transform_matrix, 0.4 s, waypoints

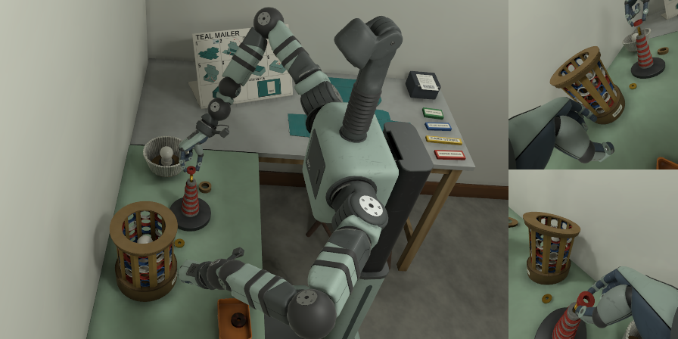R 437 -214 215, -6 45 -89, 99 14 1, 14, tips 14 21 105, 13 57 105, 6 37 56, -8 35 49. L 431 161 180, -15 -22 -96, -85 53 2, 27, tips 13 -12 104, 13 -66 106, 5 -36 62, -8 -34 55. Base. Camera 495 928 1368, -16 -69 -70, -99 11 11
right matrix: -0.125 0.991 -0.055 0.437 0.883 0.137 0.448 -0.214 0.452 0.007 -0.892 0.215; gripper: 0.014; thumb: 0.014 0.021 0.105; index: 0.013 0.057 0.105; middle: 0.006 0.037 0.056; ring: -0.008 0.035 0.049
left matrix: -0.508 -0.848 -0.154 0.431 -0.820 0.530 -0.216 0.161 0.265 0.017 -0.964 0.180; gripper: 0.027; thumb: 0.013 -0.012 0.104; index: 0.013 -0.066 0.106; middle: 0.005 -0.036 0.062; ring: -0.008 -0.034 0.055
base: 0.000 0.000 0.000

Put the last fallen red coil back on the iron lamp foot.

right matrix: -0.126 0.991 -0.055 0.437 0.883 0.137 0.449 -0.206 0.452 0.008 -0.892 0.213; gripper: 0.000; thumb: 0.014 0.027 0.104; index: 0.014 0.050 0.104; middle: 0.006 0.037 0.055
left index: 0.012 -0.067 0.106; middle: 0.005 -0.037 0.062; ring: -0.008 -0.034 0.056
